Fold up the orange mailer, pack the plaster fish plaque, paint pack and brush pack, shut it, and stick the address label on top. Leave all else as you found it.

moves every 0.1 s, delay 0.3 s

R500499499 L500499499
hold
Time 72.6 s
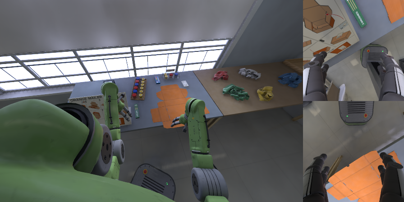C553 R557668321500600500409500540126t518426647i518574647m482574647r482426647e554621245 L445661342500600500591500460126t518574647i518426647m482426647r482574647e460619269

Re500499501 Le500506502
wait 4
B500499501
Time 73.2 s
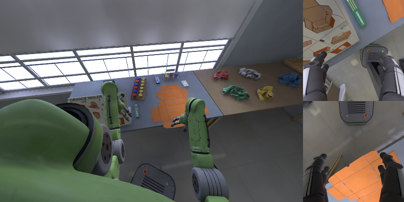C553 R557667321500600500409500540126t518426647i518574647m482574647r482426647e554620245 L445660342500600500592500460126t518574647i518426647m482426647r482574647e460620270

B501495505
B504488512
B506480519
B509472526
B511465533
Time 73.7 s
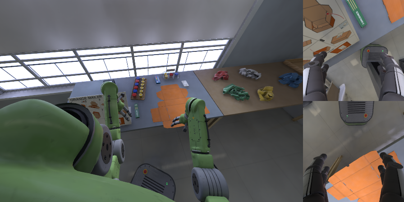C553 R557667321500600500409500540126t518426647i518574647m482574647r482426647e554620245 L445660342500600500592500460126t518574647i518426647m482426647r482574647e461620269

B513459539
B515453545
R500500499 B517448550
B519444555
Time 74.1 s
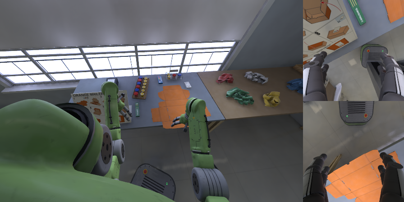C553 R558667320500600500409500540126t518426647i518574647m482574647r482426647e555620245 L446660342500600500592500460126t518574647i518426647m482426647r482574647e462620269

B521440559
B522436562
B523433565
B523431566
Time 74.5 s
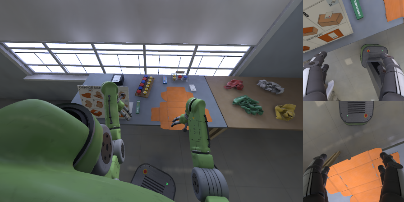C553 R557667321500600500409500540126t518426647i518574647m482574647r482426647e554620245 L446660342500600500592500460126t518574647i518426647m482426647r482574647e461620270

B524430568
B525430568
B525431568
B524433565
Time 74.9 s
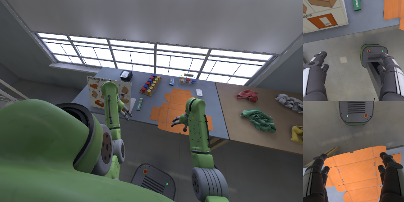C553 R557667321500600500409500540126t518426647i518574647m482574647r482426647e554620246 L445660342500600500592500460126t518574647i518426647m482426647r482574647e460620270

B522435563
B521437561
L499500499 B520441558
B519445553
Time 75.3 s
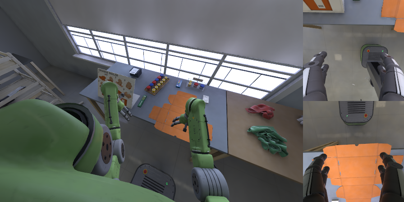C553 R556668321500600500409500540126t518426647i518574647m482574647r482426647e553620246 L445659342500600500592500460126t518574647i518426647m482426647r482574647e460620270

B517450548
B514455543
B512462537
B510469530
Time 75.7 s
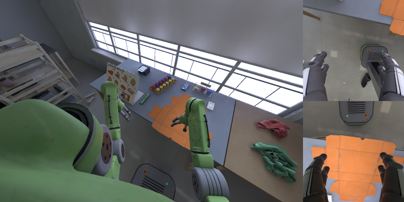C553 R556668321500600500409500540126t518426647i518574647m482574647r482426647e553620246 L445660342500600500592500460126t518574647i518426647m482426647r482574647e460620270

B507476523
B505483517
B503490510
hold
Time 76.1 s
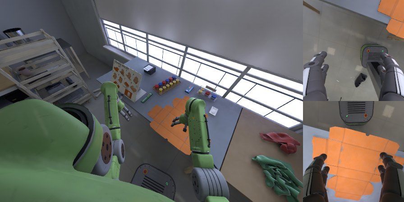C553 R556668321500600500409500540126t518426647i518574647m482574647r482426647e552620245 L445659342500600500592500460126t518574647i518426647m482426647r482574647e459620270

hold
hold
hold
hold
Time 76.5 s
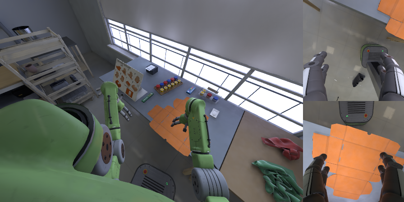C553 R556668321500600500409500540126t518426647i518574647m482574647r482426647e553620245 L445660342500600500592500460126t518574647i518426647m482426647r482574647e459620270

hold
R518500504502495493500 L507501503501506500500
R536500509505490485500 L512503509501512499500
R556496516506483475500 L519505515501519498500
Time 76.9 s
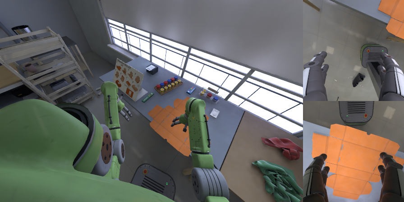C553 R557667320500600500409500540126t518426647i518574647m482574647r482426647e554620245 L445660342500600500592500460126t518574647i518426647m482426647r482574647e461620270

R571490521506478466500 L524506519501525497500e501501513
R577480524504474461500e501503499 L528507520502528497500e502503516
R574471524501473459500 L529506520503528498500
R566463524498473459500 L531505519503528498500
